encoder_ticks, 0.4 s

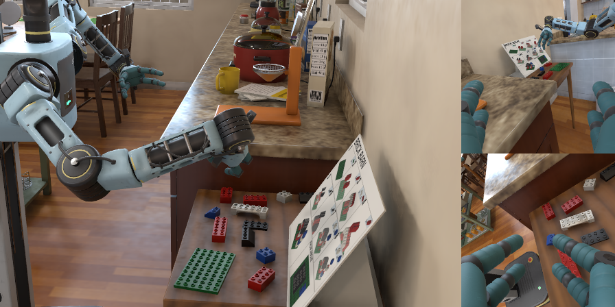R joints 46 47 -19 75 107 -102 56, 515 -261 214, -2 81 -58, 81 -33 -49, 30, tips 18 -23 131, 19 23 131, -19 24 131, -19 -23 131. L joints 30 128 -80 120 23 79 117, 283 340 242, 42 -91 -7, -89 -40 -21, 112, tips 19 66 131, 19 -66 131, -19 -66 131, -19 66 131. Torso joints 631. Base. Camera 432 -1496 682, 7 94 -35, 100 -7 3
2574,2580,1829,2902,3263,886,2680,30,18,-23,131,19,23,131,-19,24,131,-19,-23,131,2393,3501,1134,3409,2307,2946,3379,112,19,66,131,19,-66,131,-19,-66,131,-19,66,131,631,0,0,2048

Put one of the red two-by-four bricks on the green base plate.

2532,2530,1807,2984,3210,974,2641,45,19,-31,131,19,30,131,-19,31,131,-19,-31,131,2393,3501,1134,3409,2307,2946,3379,112,19,66,131,19,-66,131,-19,-66,131,-19,66,131,631,0,0,2048
